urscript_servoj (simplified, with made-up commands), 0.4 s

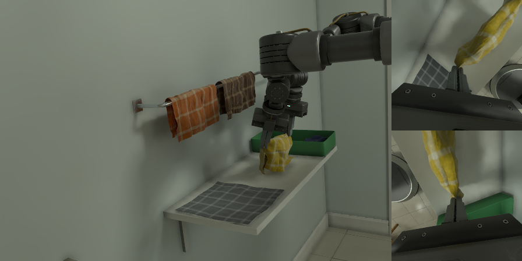R joints 94 13 -109 77 -69 -1 69, 624 -129 942, 18 0 -98, 98 -6 18, 2. L joints 90 12 -101 83 -65 -17 91, 633 60 949, 36 -12 -92, -88 -38 -30, 2. Torso joints 784. Base. Camera 41 1253 1339, 57 -79 -23, -82 -56 -12
right: servoj([1.6423, 0.2228, -1.9028, 1.3501, -1.2004, -0.0244, 1.2007])
right: rq_move(250)
left: servoj([1.5650, 0.2009, -1.7640, 1.4450, -1.1390, -0.2953, 1.5801])
left: rq_move(250)
set_torso([0.784])
set_base([0.000, 0.000, 0.0000])

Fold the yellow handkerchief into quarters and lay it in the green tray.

right: servoj([1.7038, 0.2659, -1.9078, 1.4470, -1.1847, -0.0842, 1.2036])
right: rq_move(247)
left: servoj([1.6462, 0.1302, -1.8000, 1.3797, -1.2186, -0.1982, 1.3945])
left: rq_move(255)
set_base([0.000, 0.000, 0.0003])
